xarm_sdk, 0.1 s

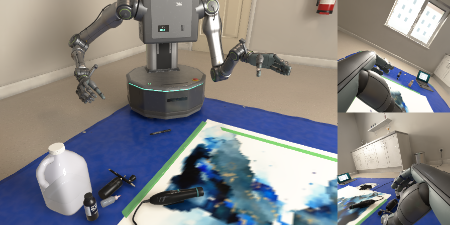R 410 -479 304, 63 56 -54, 78 -48 40, 68, tips 18 13 148, 25 98 149, 5 99 149, -15 99 145, -33 105 130. L 698 338 467, 90 -21 -38, -31 -92 -23, 114, tips 18 13 147, 25 -124 148, 5 -125 149, -15 -125 145, -33 -123 122. Camera 1578 -417 790, -85 24 -46, 26 96 1
right.set_servo_cartesian([409.6, -479.1, 303.5, 143.0, -47.9, 87.4])
right.set_gripper_position(506)
right.move_thumb(17.9, 12.9, 148.3)
right.move_index(24.9, 98.3, 149.5)
right.move_middle(4.8, 98.9, 149.1)
right.move_ring(-14.8, 99.3, 144.7)
right.move_little(-32.8, 104.6, 130.2)
left.set_servo_cartesian([698.3, 337.6, 466.7, -148.8, -63.8, -46.8])
left.set_gripper_position(850)
left.move_thumb(17.9, 12.6, 147.0)
left.move_index(25.1, -124.1, 148.4)
left.move_middle(4.7, -124.5, 149.1)
left.move_ring(-14.9, -125.2, 144.7)
left.move_little(-33.4, -123.0, 122.4)

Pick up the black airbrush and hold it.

right.set_servo_cartesian([462.4, -472.9, 287.1, 139.6, -34.7, 90.4])
right.set_gripper_position(521)
right.move_thumb(17.9, 11.0, 148.3)
right.move_index(24.9, 98.8, 148.9)
right.move_middle(4.8, 97.9, 149.1)
right.move_ring(-14.8, 99.2, 144.7)
right.move_little(-32.9, 102.3, 130.3)
left.set_servo_cartesian([727.0, 290.5, 465.6, -152.7, -59.0, -48.7])
